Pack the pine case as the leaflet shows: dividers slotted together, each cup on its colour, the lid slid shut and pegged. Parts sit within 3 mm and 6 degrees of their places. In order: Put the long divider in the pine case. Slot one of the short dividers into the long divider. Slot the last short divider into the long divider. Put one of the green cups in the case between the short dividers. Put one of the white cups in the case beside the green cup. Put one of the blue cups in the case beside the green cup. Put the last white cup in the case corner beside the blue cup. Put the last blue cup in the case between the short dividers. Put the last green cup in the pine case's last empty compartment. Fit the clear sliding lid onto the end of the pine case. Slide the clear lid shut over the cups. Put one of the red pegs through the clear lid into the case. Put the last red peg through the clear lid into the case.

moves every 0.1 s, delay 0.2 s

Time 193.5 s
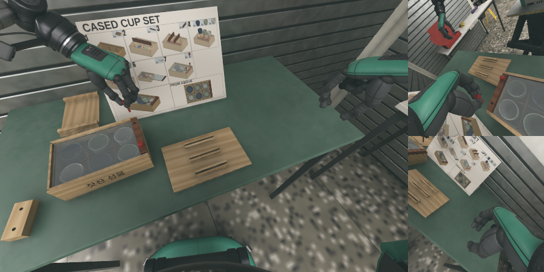C554 R577562314499600500448500585030t515524624i524569625m507569625r490540566l479539560e632530223 L454575332508600498402508516005t516461623i523441625m505441625r491458557l480462554e394522265

L500506501501499499500
L500501500
hold
hold
hold
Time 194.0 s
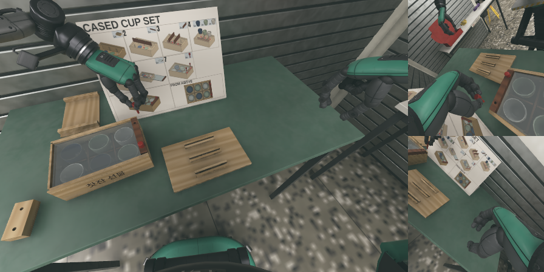C554 R577562314499600500448499585030t515524624i524569625m507569625r490540566l479539560e632530223 L456579333509600498401509514005t516461623i523441625m505441625r491458557l480462554e394523266

L495503494
L491505489
L488506486
L490506487
L494506491
L499506497
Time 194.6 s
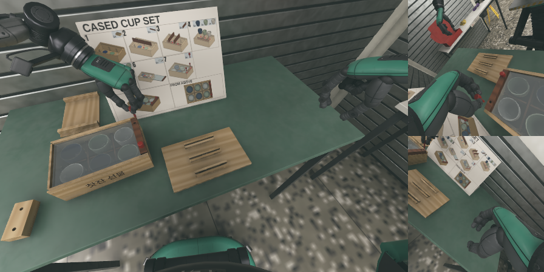C554 R577562314499600500448499585030t515524624i524569625m507569625r490540566l479539560e632530223 L452581329509600499401509514005t516461623i523441625m505441625r491458557l480462554e391525261

L502505501
L502505502
L502504501
L501504500
L501503500
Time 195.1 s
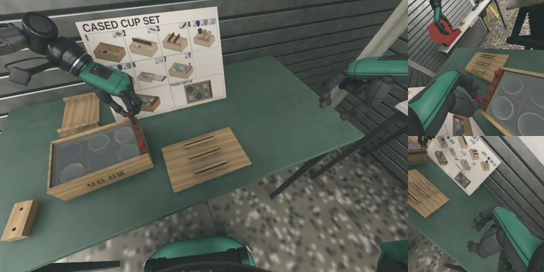C554 R577562314499600500448499585030t515524624i524569625m507569625r490540566l479539560e632530223 L452584328509600498401509514005t516461623i523441625m505441625r491458557l480462554e391526261

hold
hold
hold
L499502500
L499505499
L499508499
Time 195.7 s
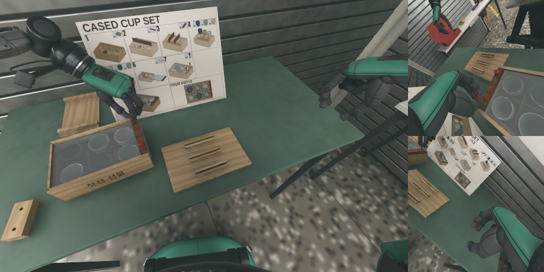C554 R577562314499600500448499585030t515524624i524569625m507569625r490540566l479539560e632530223 L452585328509600499401509514005t516461623i523441625m505441625r491458557l480462554e391526262

L500510500
L500509500
L500508500
Le500499500
hold
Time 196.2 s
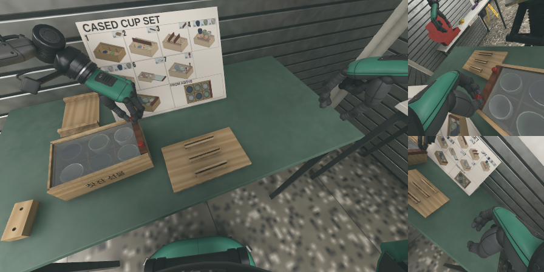C554 R577562314499600500448499585030t515524624i524569625m507569625r490540566l479539560e632530223 L452589328509600498401509514005t516461623i523441625m505441625r491458557l480462554e391528262

hold
hold
Lt500488496i499506498m500507497l499500500
Lt500496499i500502499m500502499l499500500
Lt500501500i500499500m500499500l501500500
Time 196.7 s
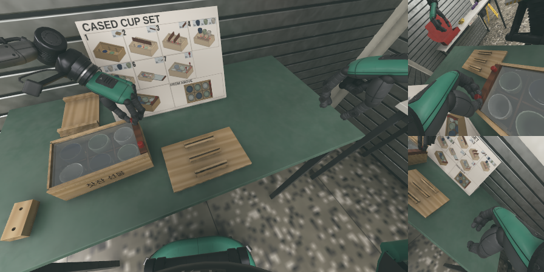C554 R577562314499600500448499585030t515524624i524569625m507569625r490540566l479539560e632530223 L452590328509600499401509514005t516461623i523441625m505441625r491458557l480462554e391527262

Lt500501500l501500500
Lt500502500i500498500m500498500
Lt500502500i500498500m500498500
Lt500503500i500496500m500496500
hold
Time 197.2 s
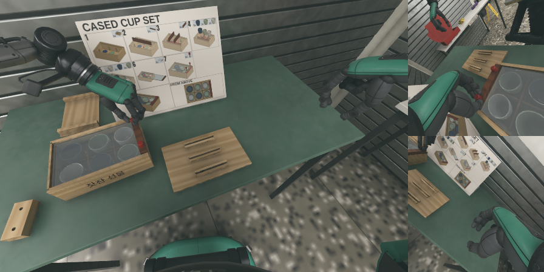C554 R577562314499600500448499585030t515524624i524569625m507569625r490540566l479539560e632530223 L452590328509600499401509514011t516464623i524438625m505439625r490458557l479462554e391527262

Lt500504500i500498500r500501502l500500502
Lt499504500r500501506
Lt499504500m501499500l500499504
L501496500t499503501
L501491500r500500502l500499503
